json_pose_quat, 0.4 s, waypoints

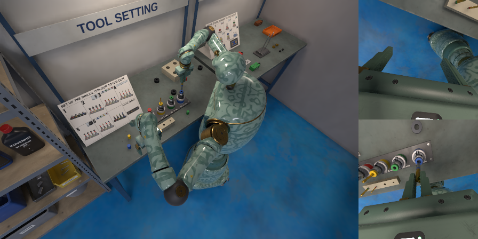R 357 -155 233, 1 0 -100, -54 -84 -1, 11. L 353 353 243, 0 0 -100, -42 -91 0, 110. Base. Camera 133 690 1069, 14 -54 -83, -94 -34 7
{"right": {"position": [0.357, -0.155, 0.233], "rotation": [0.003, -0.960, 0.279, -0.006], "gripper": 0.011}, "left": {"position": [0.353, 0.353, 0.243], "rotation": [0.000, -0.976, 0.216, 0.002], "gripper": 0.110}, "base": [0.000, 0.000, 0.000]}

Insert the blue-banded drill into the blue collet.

{"right": {"position": [0.357, -0.157, 0.231], "rotation": [0.001, -0.960, 0.279, -0.002], "gripper": 0.000}, "left": {"position": [0.353, 0.354, 0.242]}}
